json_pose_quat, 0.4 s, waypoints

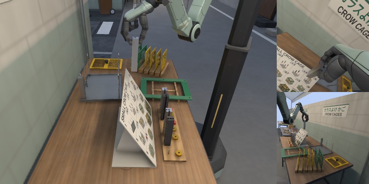R 280 517 447, 0 0 -100, 85 52 0, 23, tips 19 32 148, 31 74 150, 8 75 150, -13 51 67. Base. Camera -148 1260 737, 40 -74 -55, -87 -49 3
{"arm": {"position": [0.280, 0.517, 0.447], "rotation": [0.002, -0.490, -0.871, 0.000], "gripper": 0.023, "thumb": [0.019, 0.032, 0.148], "index": [0.031, 0.074, 0.150], "middle": [0.008, 0.075, 0.150], "ring": [-0.013, 0.051, 0.067]}, "base": [0.000, 0.000, 0.000]}

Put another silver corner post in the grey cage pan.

{"arm": {"position": [0.367, 0.485, 0.447], "rotation": [0.003, -0.507, -0.862, 0.000], "gripper": 0.008, "thumb": [0.021, 0.050, 0.143], "index": [0.029, 0.064, 0.147], "middle": [0.007, 0.067, 0.147], "ring": [-0.013, 0.051, 0.068]}}
